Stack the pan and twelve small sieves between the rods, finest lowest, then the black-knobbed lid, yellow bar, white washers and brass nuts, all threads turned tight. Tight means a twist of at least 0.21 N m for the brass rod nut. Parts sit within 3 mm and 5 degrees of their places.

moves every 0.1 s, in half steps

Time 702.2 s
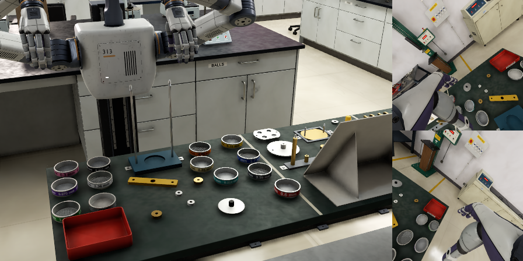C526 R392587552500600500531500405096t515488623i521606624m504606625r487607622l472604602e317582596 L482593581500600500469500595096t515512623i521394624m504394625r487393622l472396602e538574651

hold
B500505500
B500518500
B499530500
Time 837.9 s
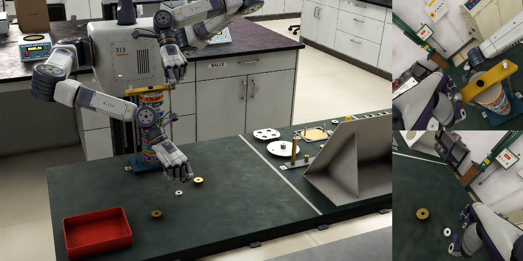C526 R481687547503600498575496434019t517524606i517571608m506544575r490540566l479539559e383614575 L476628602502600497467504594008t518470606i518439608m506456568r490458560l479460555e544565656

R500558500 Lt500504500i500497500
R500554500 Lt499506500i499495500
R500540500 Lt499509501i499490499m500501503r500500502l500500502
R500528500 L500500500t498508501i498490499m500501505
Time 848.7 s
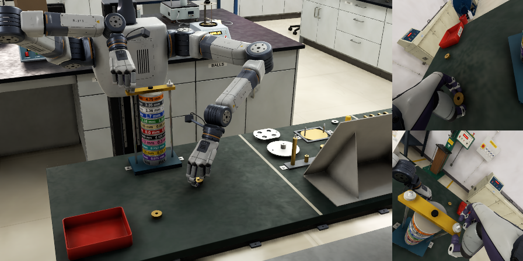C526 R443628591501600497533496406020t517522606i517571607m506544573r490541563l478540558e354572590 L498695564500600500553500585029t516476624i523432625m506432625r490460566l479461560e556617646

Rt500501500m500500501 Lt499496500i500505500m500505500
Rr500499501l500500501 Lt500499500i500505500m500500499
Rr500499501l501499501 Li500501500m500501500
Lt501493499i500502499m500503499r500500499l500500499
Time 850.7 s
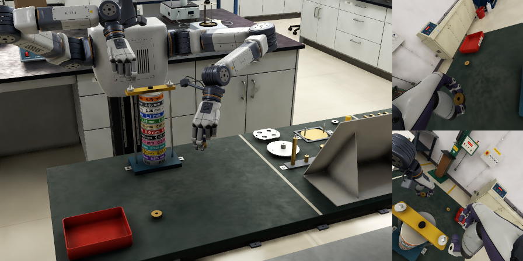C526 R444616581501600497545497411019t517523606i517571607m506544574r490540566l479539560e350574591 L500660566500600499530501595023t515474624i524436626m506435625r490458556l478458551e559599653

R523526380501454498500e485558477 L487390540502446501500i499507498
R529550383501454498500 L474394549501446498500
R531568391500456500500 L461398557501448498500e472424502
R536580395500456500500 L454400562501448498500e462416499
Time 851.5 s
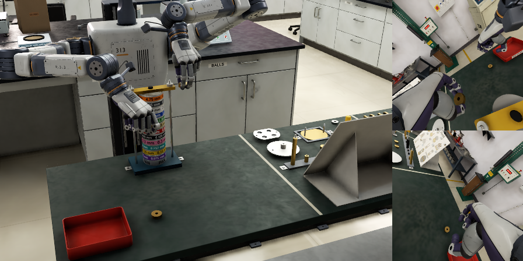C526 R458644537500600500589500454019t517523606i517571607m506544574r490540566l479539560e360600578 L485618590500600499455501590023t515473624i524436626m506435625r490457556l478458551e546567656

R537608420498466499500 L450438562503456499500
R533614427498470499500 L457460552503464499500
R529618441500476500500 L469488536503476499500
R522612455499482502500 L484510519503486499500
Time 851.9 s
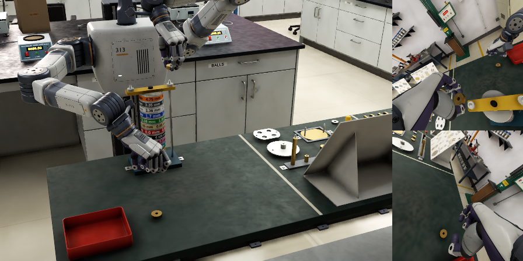C526 R464667522500600501597500474019t517523606i517571607m506544574r490540566l479539560e376617575 L476608601500600499434501575023t515473624i524436626m506435625r490457556l478458551e535556656

R514592476497488501500 L494514508
R509564491e523530502 L498506504502498501500
R503534499
hold
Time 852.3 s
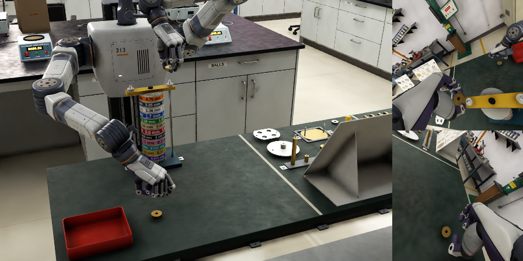C526 R466681518500600500598500479019t517523606i517571607m506544574r490540566l479539560e383625576 L475610602500600500431500573023t515473624i524436626m506435625r490457556l478458551e533555655

hold
hold
hold
Rt501498504i499504506m500500504
Rt501489513i500514515m499505523
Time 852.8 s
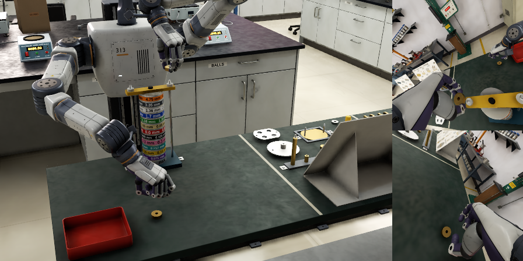C526 R466681518500600500598500479020t517523607i517572609m506544575r490540566l479539560e382625576 L475610602500600500432500573023t515473624i524436626m506435625r490457556l478458551e533555655

Rt502476517i503526516m498528544
Rt498469512i506527510m499554544
Rt498477504i506518502m499551526
Rt497489499m503536506
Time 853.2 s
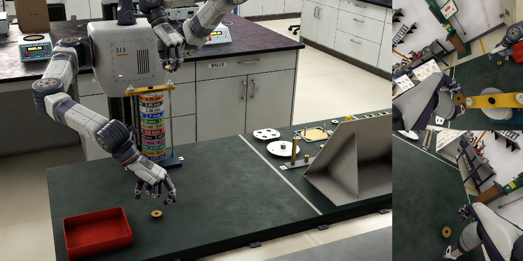C526 R466681518500600500598500479090t516492624i522603625m504591626r490540566l479539560e382625576 L475610602500600500432500573023t515473624i524436626m506435625r490457556l478458551e533555655

Rt499496499i502503500m502516500
hold
Rt499506501i501493501m500493500 L501502498
Rt500512501i500487501m500488500 L499514497
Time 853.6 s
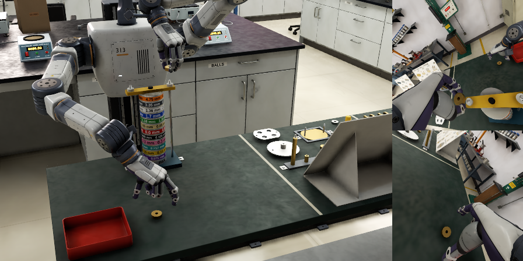C526 R466681518500600500598500479096t515490624i524603625m506604626r490540566l479539560e382625576 L475610602500600500432500573023t515473624i524436626m506435625r490457556l478458551e533556655

Rt500514501m500489500 L498528495
Rt500512500i500494499m500489500 L498532495
Rt500511500i500493499m500488500 L499530497
Rt500512500i500490500m500488500 L500524500
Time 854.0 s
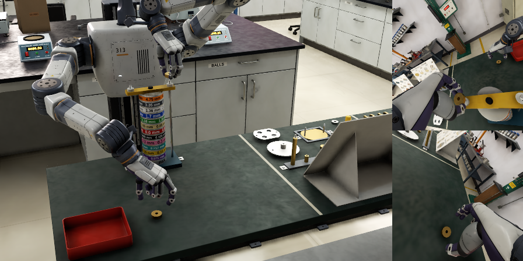C526 R466681518500600500598500479068t515506625i524590626m506588626r490540566l479539560e382625576 L475616601500600500432500573023t515473624i524436626m506435625r490457556l478458551e533557652

R500500500t500510500i500490500m500489500 L499518502
Rt500503500i500496500m500495500 L500514500
Rt500502500i500496500m500496500 L500512500
Rt500500499i500499500 L500508500
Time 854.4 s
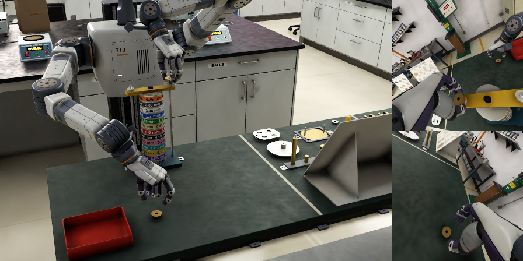C526 R466681518500600500598500479051t515514625i523581626m506578626r490540566l479539560e382625576 L475620602500600500432500573023t515474624i524437625m506435625r490457556l478458551e533558651

Rt500506500i500497500m500496499r500500498l500500499
Rt500502500m500498500r500500499l500500499
Rt500507499i500495499m500497499r500500498l500500499
R501502498t500499500i500498500m500502500r500500501l500500501
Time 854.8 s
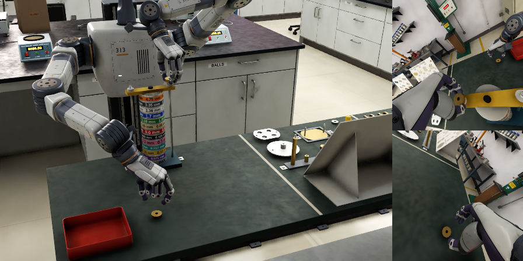C526 R466681518500600500598500479043t515519624i523577625m506575625r490540565l479539559e382625576 L475620602500600500432500573023t515474624i524437625m506435625r490457556l478458551e533559651

R503516499l500500501
R502534501500498500500i500501500
R500550500
R500558500t500505500i500495500m500495500
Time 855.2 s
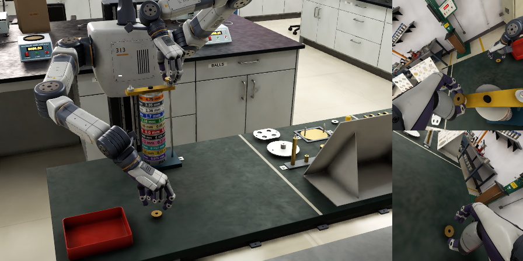C526 R466688518500600500598500480045t515517624i523577625m506577625r490540566l479539560e384628576 L475620602500600500432500573023t515474624i524437625m506435625r490457556l478458551e533559651

R500550500
R500534500t500505500i500495500m500495500
R501518498t500504500i500495500m500495500
Rt500504500i500495500m500495500
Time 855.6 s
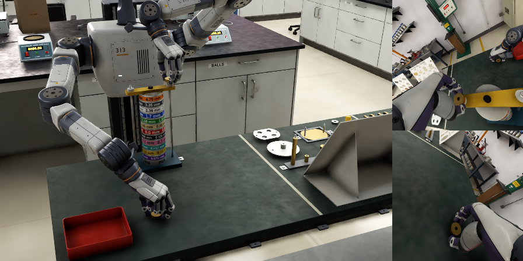C526 R466695518500600500598500480033t515522624i523571625m506571625r490540566l479539560e386633577 L475620602500600500432500573023t515474624i524437625m506435625r490457556l478458551e533559651

Ri500495500m500495500
Rt500504500i500495500m500495500
Rt500505500i500494500m500495500
Rt499500500i500500499m500495500 Lt500485496m500507498
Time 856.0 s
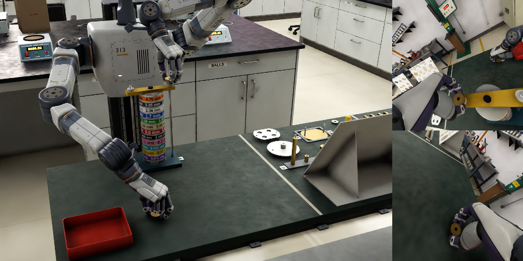C526 R466695518500600500598500480026t515524625i524566626m506565626r490540566l479539560e386633577 L475620602500600500432500573023t515474624i524437625m506435625r490457556l478458551e533559651

R500498500t500505499i500498499m500499499
R500478500t500511497i499495498m500497498r500500498l500500498
R499448502t501515497i499493499m500496498r500500497l501500497
R498410508500496500500t501511498i499494499e476450490
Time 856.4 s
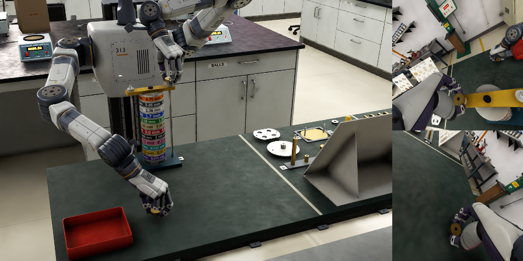C526 R466691518500600500598500480024t515526624i524566625m506565625r490540564l479539558e384631577 L475620602500600500432500573023t515474624i524437625m506435625r490457556l478458551e533559651

R496386522500490500500m500495498r500500497l501501497e468436489
R491376542500482500500t502512497i499492498m500494498r500500497e454434493
R485380562503474499500t502514497l500500498e450444498
R480386577503468499500t502514496i499492498m500494498r500500497l500500498e446450500
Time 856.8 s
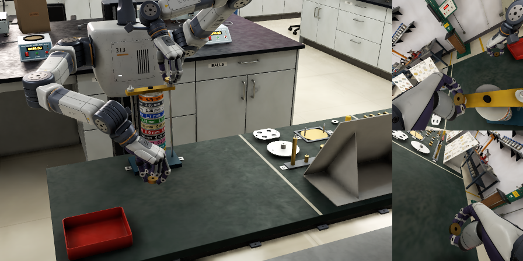C526 R464666527500600499600500492024t515526625i524565626m506565625r490540561l479540555e375618575 L475620602500600500432500573023t515474624i524437625m506435625r490457556l478458551e533559651

R478392587502466501500l500500498e448454506
R474396594502464501500r500501497l500501498e452456508 Le498496504
R473400596502466501500l500501498e458460508
R470404597502466501500e459460511
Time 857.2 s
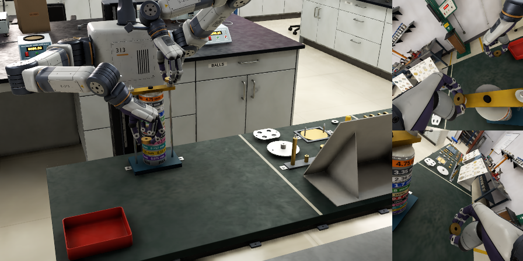C526 R459644546500600499599500516024t515526624i524566626m506565625r490541558l479541552e365608576 L475620602500600500432500573023t515474624i524437625m506435625r490457556l478458551e533558652

R467406600502466501500i498491498r500501499l500501499
R467408600503466499500
R469408600503466499500
R467410604502466501500t503514496r499501499e481466511
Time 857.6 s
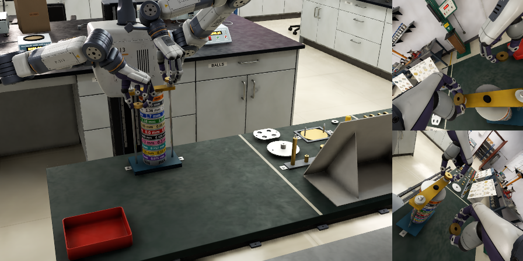C526 R452625567501600499592500540024t515526624i523565626m506565625r490542557l478542552e358601579 L475620602500600500432500573023t515474624i524437625m506435625r490457556l478458551e533558652

R467416604502466501500e483462512
R469428596502468501500e486468511
R471448582502472501500e492478507
R481478557502480501500
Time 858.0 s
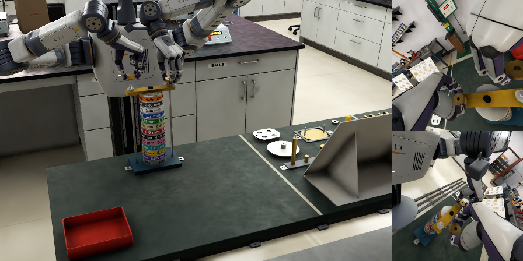C526 R445610587500600499581501559024t516526624i523566626m506564625r490542556l478542551e354595581 L475620602500600500432500573023t515474624i524437625m506435626r490457556l478458551e533558651

R490500533503488499500
R497508514
R500504504
R500500500502500501500
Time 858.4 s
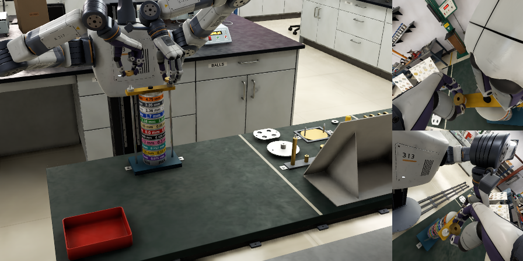C526 R444610591501600500578500563024t516526624i523566626m506564625r490542556l478542551e353595581 L475620602500600500432500573023t515474624i524437625m506435625r490457556l478458551e533558651

R500500500
R500502500t501514497i499491497r500501499l500500499
R502516501
R503528499
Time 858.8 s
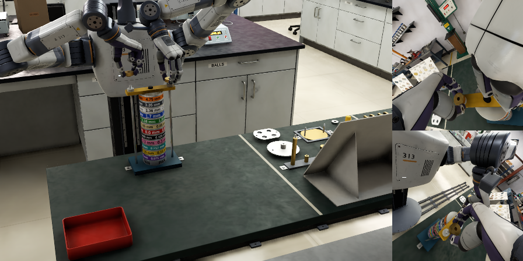C526 R444611591500600500578500563024t516526624i524565626m506564625r490543556l478542551e353596581 L475620602500600500432500573023t515474624i524437625m506435626r490457556l478458551e533558651

R503534499
R500532500
R500526500
R500518500
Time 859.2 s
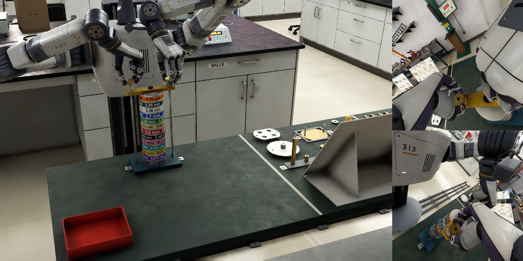C526 R444618591500600500578500563024t515526624i524565625m506564625r490543556l478542551e352600581 L475620602500600500432500573023t515474624i524437625m506435626r490457556l478458551e533558651

R500514500
R500514500
hold
hold
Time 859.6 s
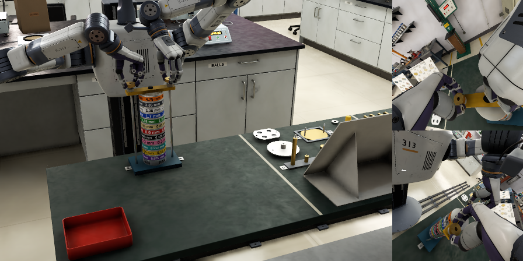C526 R444620591500600500578500563024t515526624i524565625m506564625r490543556l478542551e352601581 L475620602500600500432500573023t515474624i524437625m506435625r490457556l478458551e533558651

hold
R501502498500536500500e471484515 L498500499500548500500
R501500498500574500500 L498500499502596501500
R501500498500592500500 L500500500501618503500e604580547
